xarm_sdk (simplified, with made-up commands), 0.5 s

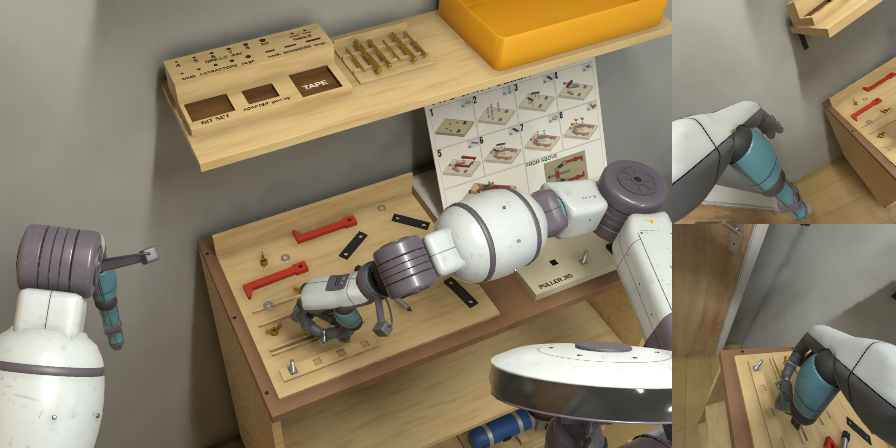R 615 166 83, 7 6 -100, 68 72 9, 0, tips 24 44 133, 27 68 135, 9 55 81. L 643 497 317, 0 0 -100, -100 0 0, 119, tips 22 14 152, 30 -130 154, 6 -130 154. Base. Camera -136 444 1195, 64 -26 -72, -40 -92 -2
right.set_servo_cartesian([615.3, 166.4, 83.0, 174.7, 0.3, 136.6])
right.set_gripper_position(0)
right.move_thumb(24.3, 44.5, 133.3)
right.move_index(27.4, 67.8, 135.3)
right.move_middle(8.6, 55.3, 81.2)
left.set_servo_cartesian([643.1, 496.7, 317.1, 179.9, -0.2, -89.9])
left.set_gripper_position(850)
left.move_thumb(21.5, 13.6, 151.9)
left.move_index(29.9, -129.6, 153.6)
left.move_middle(5.8, -130.2, 154.5)
base.move(0.0, 0.0, 0.0)

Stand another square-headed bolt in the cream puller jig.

right.set_servo_cartesian([634.1, 50.5, 86.5, 179.2, 0.0, 135.4])
right.move_thumb(25.1, 47.6, 132.2)
right.move_index(28.2, 64.7, 133.9)
right.move_middle(8.7, 55.3, 81.1)
left.set_servo_cartesian([643.6, 495.2, 317.1, 179.9, -0.1, -89.9])
base.move(-0.1, 0.1, 0.0)
